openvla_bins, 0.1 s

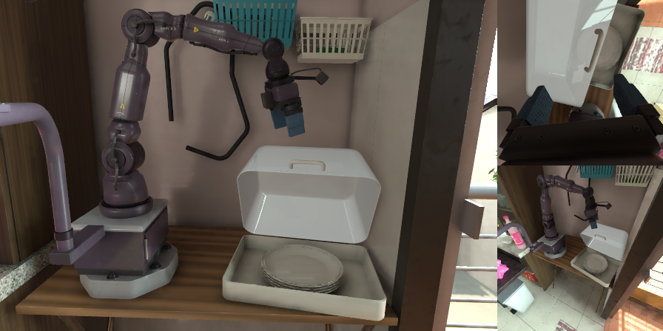R 97 -97 747, 23 91 34, 24 29 -93, 94. Camera 1249, 2 -98 -20

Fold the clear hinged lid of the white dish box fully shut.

134 135 125 134 149 133 255
